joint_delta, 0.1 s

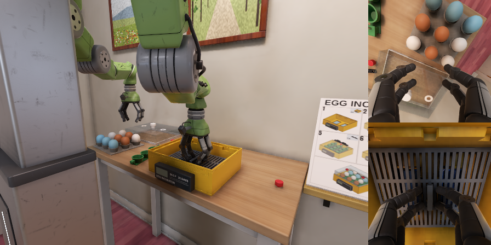R joints -25 -40 53 75 147 106 80, 321 -84 49, 0 0 -100, -2 100 0, 27, tips 18 -22 146, 18 20 146, -18 19 146, -18 -20 146. L joints 30 -29 76 45 143 114 46, 404 386 125, 0 0 -100, -40 91 0, 56, tips 18 36 147, 18 -36 147, -18 -36 147, -18 36 147. Torso joints 847. Base. Camera -210 -439 320, 78 59 -21, 61 -79 0

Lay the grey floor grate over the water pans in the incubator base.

R500493512507492517492501t500501500i500501500m500500500r500499500 L500500500500500500500501t500500500i500499500m500499500r500501500 B500500500
